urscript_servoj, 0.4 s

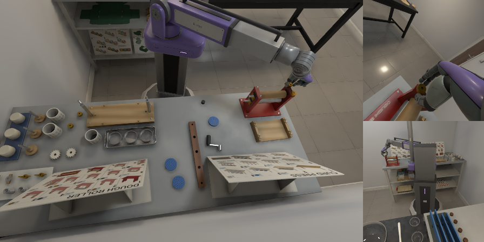R joints -65 94 180 31 -73 -58, 262 689 1038, 0 0 -100, -49 87 0, 29, tips 15 25 122, 23 69 123, 6 69 123, -8 31 78, -18 32 70. Torso joints 696. Base. Camera 903 176 1705, -44 -1 -90, -16 98 7
servoj([-1.1345, 1.6383, 0.180, 0.5345, -1.2677, -1.0107])
rq_move(177)
set_thumb([0.015, 0.025, 0.122])
set_index([0.023, 0.069, 0.123])
set_middle([0.006, 0.069, 0.123])
set_ring([-0.008, 0.031, 0.078])
set_little([-0.018, 0.032, 0.070])
set_torso([0.696])
set_base([0.000, 0.000, 0.0000])

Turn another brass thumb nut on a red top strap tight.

servoj([-1.1245, 1.6370, 0.196, 0.5833, -1.3580, -1.1617])
rq_move(206)
set_thumb([0.015, 0.030, 0.122])
set_index([0.023, 0.063, 0.123])
set_middle([0.006, 0.064, 0.123])
set_base([0.000, 0.000, -0.0002])
